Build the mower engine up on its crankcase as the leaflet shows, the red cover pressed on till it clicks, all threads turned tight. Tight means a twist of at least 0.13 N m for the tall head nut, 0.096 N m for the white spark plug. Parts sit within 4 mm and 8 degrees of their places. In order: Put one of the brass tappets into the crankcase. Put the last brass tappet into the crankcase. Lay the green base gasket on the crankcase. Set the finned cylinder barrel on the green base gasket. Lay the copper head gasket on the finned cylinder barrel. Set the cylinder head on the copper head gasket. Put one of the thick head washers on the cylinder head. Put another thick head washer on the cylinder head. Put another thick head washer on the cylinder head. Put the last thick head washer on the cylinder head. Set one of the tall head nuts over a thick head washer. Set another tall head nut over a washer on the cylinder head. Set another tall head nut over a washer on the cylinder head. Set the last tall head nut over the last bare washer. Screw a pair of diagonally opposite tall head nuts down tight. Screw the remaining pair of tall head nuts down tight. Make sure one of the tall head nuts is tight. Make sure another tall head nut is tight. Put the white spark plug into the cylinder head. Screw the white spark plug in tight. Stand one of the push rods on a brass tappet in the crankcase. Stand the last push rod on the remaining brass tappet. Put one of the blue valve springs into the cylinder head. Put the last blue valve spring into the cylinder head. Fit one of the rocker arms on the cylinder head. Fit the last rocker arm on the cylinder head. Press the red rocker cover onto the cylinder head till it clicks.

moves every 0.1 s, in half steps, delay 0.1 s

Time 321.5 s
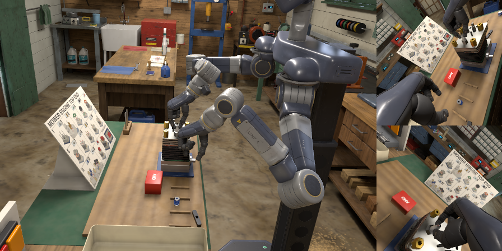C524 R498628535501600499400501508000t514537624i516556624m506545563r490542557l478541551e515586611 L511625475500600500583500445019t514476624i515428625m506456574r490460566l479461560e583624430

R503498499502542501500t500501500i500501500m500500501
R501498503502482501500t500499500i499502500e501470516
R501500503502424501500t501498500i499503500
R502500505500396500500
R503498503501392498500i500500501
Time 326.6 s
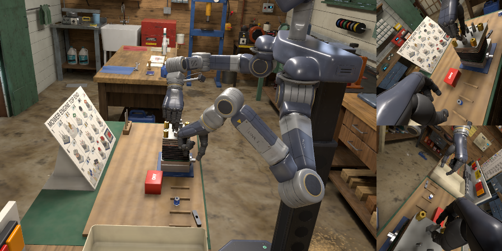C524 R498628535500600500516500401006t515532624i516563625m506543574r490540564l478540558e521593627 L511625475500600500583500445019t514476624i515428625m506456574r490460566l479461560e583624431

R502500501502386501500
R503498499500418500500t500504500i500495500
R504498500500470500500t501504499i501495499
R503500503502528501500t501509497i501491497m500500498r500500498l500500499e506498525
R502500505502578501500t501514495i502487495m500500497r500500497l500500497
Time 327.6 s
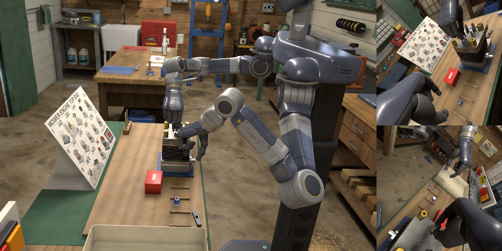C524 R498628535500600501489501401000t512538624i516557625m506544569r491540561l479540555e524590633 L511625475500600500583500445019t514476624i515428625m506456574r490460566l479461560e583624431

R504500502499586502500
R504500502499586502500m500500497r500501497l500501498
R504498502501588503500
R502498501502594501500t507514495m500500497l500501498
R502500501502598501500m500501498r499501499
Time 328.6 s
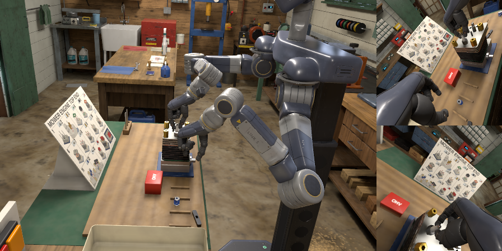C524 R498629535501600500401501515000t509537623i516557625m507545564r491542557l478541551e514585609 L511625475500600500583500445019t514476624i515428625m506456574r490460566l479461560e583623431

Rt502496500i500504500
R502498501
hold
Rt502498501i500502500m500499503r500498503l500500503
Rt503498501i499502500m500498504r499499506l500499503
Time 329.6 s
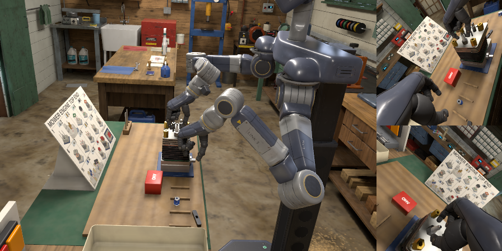C524 R498629535502600497405501469016t514525624i515569625m507543572r490540564l479539558e520587626 L511625475500600500583500445019t514476624i515428625m506456574r490460566l479461560e583623431

R501496503491416496500m500500502r500500502l500500501e535510567
R500496500491418496500m500501502
R498498499493420492500
R498498499493420490500
R498498499495416491500e486526467
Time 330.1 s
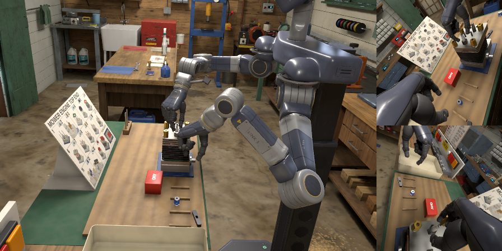C524 R498628535513599496462501407017t514524624i515569625m507544574r490540566l479539560e525592634 L511625475500600500583500445019t514476624i515428625m506456574r490460566l479461560e583623431

R501500498497410492500
R501500498500408491500
R502498496500406491500e460486405
R502498496502406492500e461462397
R502500496503412493500
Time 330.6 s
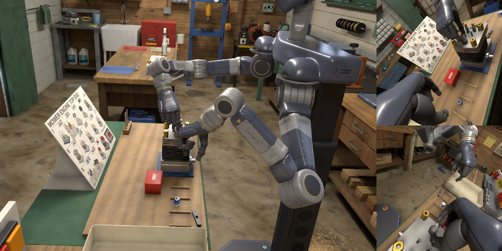C524 R497629535520597511547500412017t514524624i515569625m507544574r490540566l479539560e516590612 L511625475500600500583500445019t514476624i515428625m506456574r490460566l479461560e583623431

R503506499504444495500
R504516502503480499500
R502522505
R502524505
R501520503499498502500
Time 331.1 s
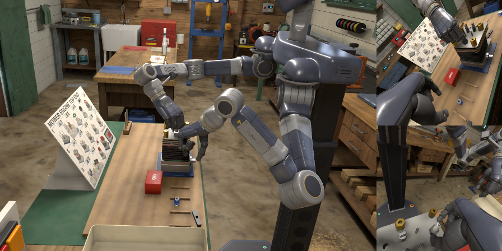C524 R498632535519597517568500427017t514524624i515569625m507544574r490540566l479539560e514590603 L511625475500600500583500445019t514476624i515428625m506456574r490460566l479461560e583623431

R502514501500494500500t501503500i500498500
R503506499500496500500t501505500i500496500
R504500502500502500500
R503498503500504500500t500504500i500496500
R503498503500504500500t500504500i500496500
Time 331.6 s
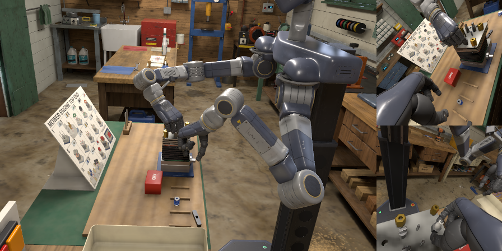C524 R498635534518597517569500428011t515529624i515566625m507544574r490540566l479539560e514591602 L511625474500600500583500445019t514476624i515428625m506456574r490460566l479461560e583624431

Rt500504500i500496500
R501500503499498502500t500499500i500496500
Rt501509497i502491497m499500499r500501499l500500499e498490499
R501498503500502500500t502521492i504480492m500500497r500500497l501500498
R501498503500506500500t503530487i505472487l501500497
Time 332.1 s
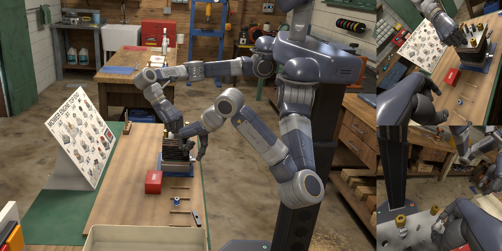C524 R497635534518597517569500427006t516532624i516562625m506544574r490540565l479539559e514590603 L511625475500600500583500445019t514476624i515428625m506456574r490460566l479461560e583624431

R503498503500508500500m500500497r500500497
R503498503500530500500t503528488i504472487m500500497r500500497l501500497
R502498505500556500500m500500497r500500497
R502498505499568502500m500500497r500500497l500500498
R500498504499570502500t507527489m500500497r500500497l500500498e524514577
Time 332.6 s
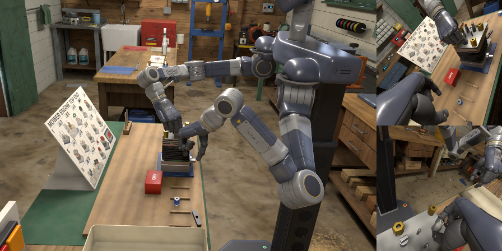C524 R498635535523597510537501407004t511534623i517561625m507544568r491540560l479539555e517594615 L511625475500600500583500445019t514476624i515428625m506456574r490460566l479461560e583624431

R500498504498572499500
R500498504498572499500t511527489m500500497r500501498l500501498e530506569
R498500504500572500500
R498500504500568500500t514527489m500500497l500501499
R498498504499546502500t516527489m500501498r499501499l500501499e516488533
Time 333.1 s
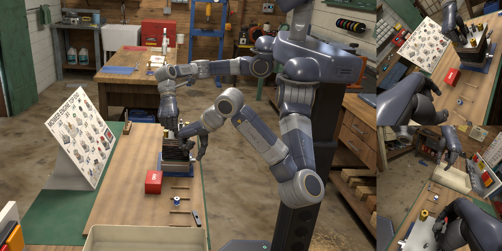C524 R498635535525597495478501402003t506535622i518561625m507544564r491541557l479540552e525595633 L511625475500600500583500445019t514476624i515428625m506456574r490460566l479461560e583623431

R497498503499522502500
Rt521527489r499502499l500501499
hold
Rt523528488l500501500
hold
R502500501500500500500t525528488
hold
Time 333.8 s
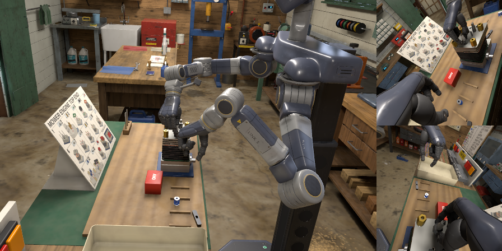C524 R498635535523597491464500407002t504535622i518560625m507545563r490543556l478542551e526594635 L511625475500600500583500445019t514476624i515428625m506456574r490460566l479461560e583623430

hold
hold
R504498502500500500500
hold
hold
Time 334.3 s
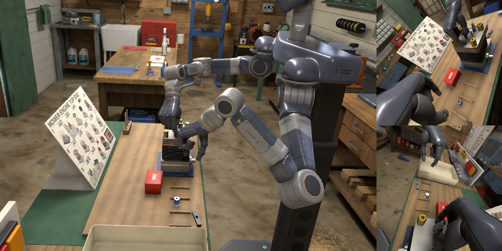C524 R498635535524597492466501406002t505535622i518560625m507545563r490543556l478542551e526594634 L511625475500600500583500445019t514476624i515428625m506456574r490460566l479461560e583624431

hold
hold
R499498502t513514496i500485494 L497510503500494500500
R497500503497502501500t500499500i500499500 L490526507500488500500
R497500503499500502500t500499500i500501500 L484554510500484500500
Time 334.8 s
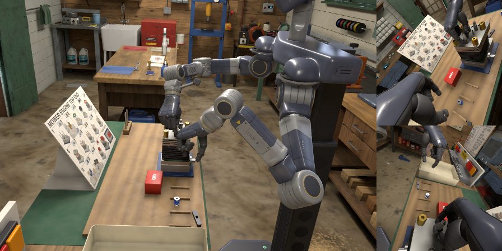C524 R498635535524597492466500406004t503534622i518561625m507545563r490543556l478542551e526594634 L509630475500600500587500450019t514476624i515428625m506456574r490460566l479461560e584625432

R497500503499498502500t501498500i500503500 L479582512500480500500
R497500503499498502500t502497500i500504500 L474598513499476502500e532556556
R498496504500498500500t504492501i499507500m500499503r500499502l500499501 L474600513499476502500
R501472503500498500500t507492502i498507500m500499507r501497503l501498505 L476594513499478502500
R500448504t507495502i497504500m500498507r500498506l500499503 L481586513499480502500
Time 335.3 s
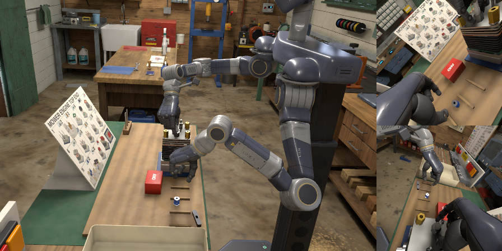C524 R497632535524597492468500405015t508526623i517569625m507544566r490541558l478541553e525593634 L503654478500600500595500467019t514476624i515428625m506456574r490460566l479461560e591640447

R489438519501506503500t506498501i498500500m500500506l501498503e499466511 L488568508499484502500
R472444542501514503500t505500501i499500500m500500505r500500506l501499505e510462526 L494548504500490500500
R452460566502522505500i500499500m500500502r500499503l501500502 L497524503
R435482585504528506500m500500502r500500503l500500503
R429504593504532506500i499498500
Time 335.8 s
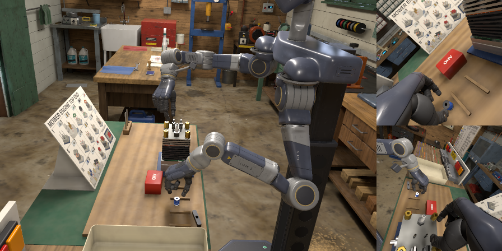C524 R487620549518598491453500412017t515525625i516570626m507543573r490539565l479539558e529586641 L500665480500600501597500475019t514476624i515428625m506456574r490460566l479461560e595644455

R429520593506534505500t500502500i500499500e530500536
R429528593508534506500t500501500i500499500e526498530
R428530590508532506500t500502500i500498500e522502523
R431530589506532505500t499500500i500499500e517504516
R430528591508532506500t500502500i500498500e514502513
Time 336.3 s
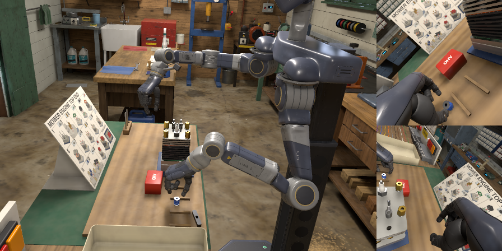C524 R466628575511599492428502431014t515527625i515568626m507543574r490540566l478539560e536587649 L500665480500600500597500475019t514476624i515428625m506456574r490460566l479461560e595644455

R429528593507532508500t500500499i500499500e509500509
R430530591507532508500t500500499
R429528588508532506500t500499500
R430528587508532506500i500499500
R432528586506532507500t500504500i500494499m500500499r500500499l501500499e484504486
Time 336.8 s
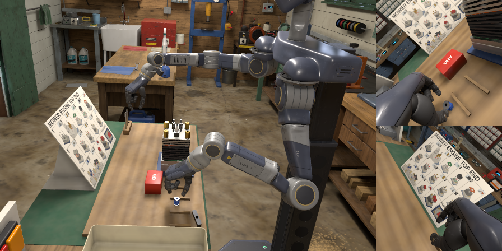C524 R446636601504600497410502456014t515526624i515567626m507543574r490540566l478539560e537588649 L500665480500600500597500475019t514476624i515428625m506456574r490460566l479461560e595644455

R437528581506528507500t500501500i499500500m499500500r500501500l501500500e483502484
R453526560506522505500
R470524537505514504500m500500501
R486514516i500501500
R498504504502502501500
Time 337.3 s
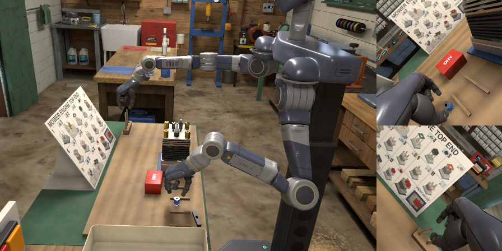C524 R434643616500600500404500473012t515528624i515566626m506543574r490541566l479539560e534590646 L500665480500600500597500475019t514476624i515428625m506456574r490460566l479461560e595644455

hold
hold
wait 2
R502498496
R502496495 L502500496
hold
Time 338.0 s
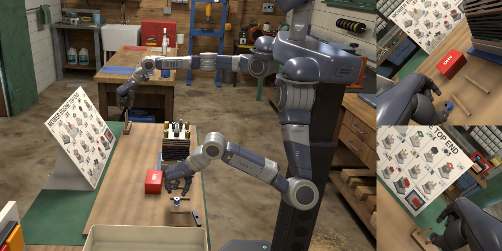C524 R434643615500600500404500473012t515527624i515566625m506543574r490541566l479539560e533590646 L500665480500600500597500475019t514476624i515428625m506456574r490460566l479461560e595644455

hold
hold
R503514499
R503528497499500502500
R502530496
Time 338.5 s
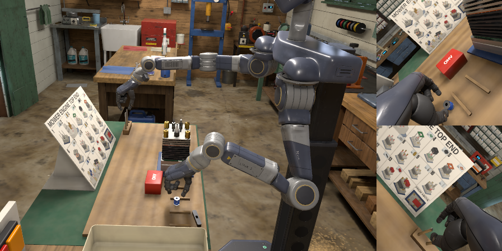C524 R434645615500600500404500473012t515527624i515566625m506543574r490541566l479539560e534591645 L500665479500600500597500475019t514476624i515428625m506456574r490460566l479461560e595644455

R501526498t500504500i500495500
R503516497
R503506499t500504500i500494500
Rt500504500i501494500
Rt500504500i501494500
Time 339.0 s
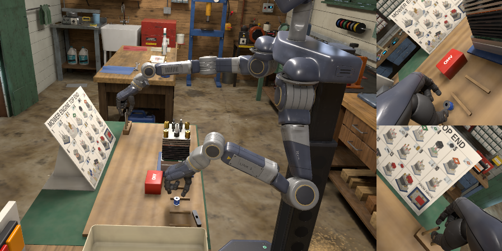C524 R434651614500600500404500473005t515532624i515560626m506543574r490541566l479539560e534594645 L500665479500600500597500475019t514476624i515428625m506456574r490460566l479461560e595644455

Rt500504500i501494500
Rt500504500i501494500
Rt500501500
Rt500504499i500495498m500500499r500500499
Rt501509497i501491496m500500497r500500497l500500498
